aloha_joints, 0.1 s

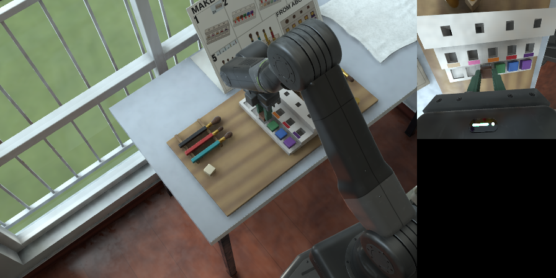R joints -11 55 79 0 55 89, 577 34 58, -15 -3 -99, -96 -21 16, 25. Torso joints 419. Base. Camera -56 379 1251, 46 -12 -88, -42 -90 -10
[-0.192, 0.962, 1.379, -0.003, 0.957, 1.551, 0.23, 0.419, 0.000, 0.000, 0.000]

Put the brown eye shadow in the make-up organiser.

[-0.192, 0.965, 1.380, -0.004, 0.953, 1.551, 0.00, 0.419, 0.000, 0.000, 0.000]
